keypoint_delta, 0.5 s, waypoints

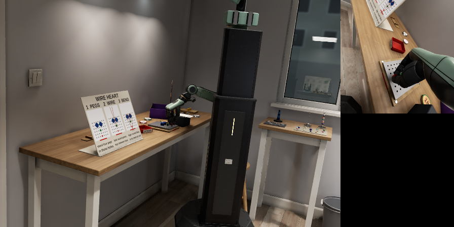R 59 528 2261, 0 100 0, -96 0 -28, 0, tips 20 45 149, 22 68 150, 8 54 76, -13 51 67. Base. Camera 581, 2 20 98, 100 -9 0

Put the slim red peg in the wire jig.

R500510500t502515495i502485495m500499501r500500500 B500500500
